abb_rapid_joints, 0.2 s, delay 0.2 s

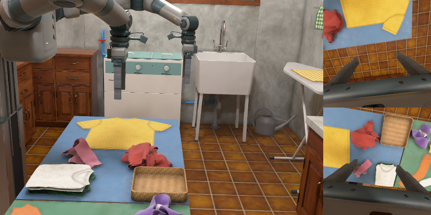R joints 114 52 -122 132 -87 71 -104, 453 -261 1119, 0 0 -100, 0 -100 0, 128. L joints 100 22 -116 73 -74 72 -133, 726 158 1084, 0 0 -100, 0 100 0, 128. Torso joints 871. Base. Camera 598 -1600 1476, 1 95 -30, 100 0 3
T_ROB_R: MoveAbsJ [114.0,52.3,-121.8,132.3,-87.4,71.2,-104.2], vmax, fine, tool0;
T_ROB_R: g_MoveTo 128.0;
T_ROB_L: MoveAbsJ [99.6,21.7,-115.6,72.6,-74.3,72.0,-133.3], vmax, fine, tool0;
T_ROB_L: g_MoveTo 128.0;
Set_torso [871.4];
Set_base [0.0,0.0,0.0];

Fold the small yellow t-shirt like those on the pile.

T_ROB_R: MoveAbsJ [109.4,46.5,-121.4,129.4,-90.3,68.4,-88.9], vmax, fine, tool0;
T_ROB_R: g_MoveTo 112.3;
T_ROB_L: MoveAbsJ [98.5,23.7,-117.4,75.0,-75.5,69.4,-122.1], vmax, fine, tool0;
T_ROB_L: g_MoveTo 113.4;
